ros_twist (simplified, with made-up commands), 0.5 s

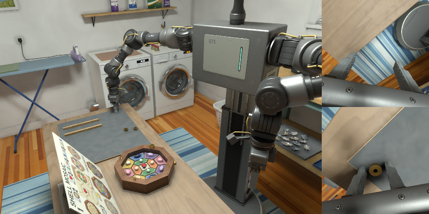R 259 -724 25, 0 0 -100, 73 68 0, 40. L 430 317 214, 1 -3 -100, -93 -36 0, 80. Base. Camera 1020 529 763, -61 -65 -46, -71 70 -5

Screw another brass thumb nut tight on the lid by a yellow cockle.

right_twist: {linear: {x: 0.000, y: 0.000, z: 0.000}, angular: {x: 0.00, y: 0.00, z: 0.00}}
right_gripper: {position: 0.000}
left_twist: {linear: {x: 0.000, y: 0.000, z: 0.000}, angular: {x: 0.00, y: 0.00, z: 0.00}}
left_gripper: {position: 0.080}
cmd_vel: {linear: {x: 0.000, y: 0.000}, angular: {z: 0.000}}
